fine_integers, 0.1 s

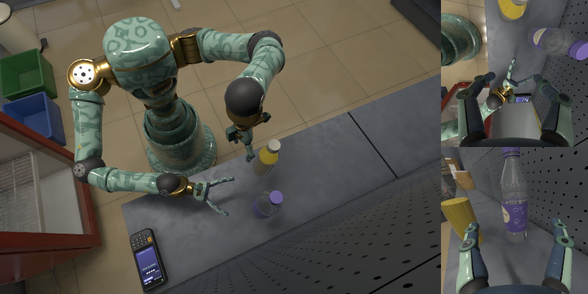R 541 81 124, 56 83 -3, 83 -56 0, 83, tips 0 -50 97, 0 49 97. L 476 141 260, 17 -1 -99, 98 7 17, 46, tips 0 29 97, 0 -28 97. Camera 635 19 750, -35 15 -92, 40 92 0
54135,8092,12387,-16550,-8785,-16091,8320,0,-4979,9659,0,4908,9675,47583,14137,26019,20543,21925,1642,4633,0,2879,9659,0,-2844,9652

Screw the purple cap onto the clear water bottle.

done
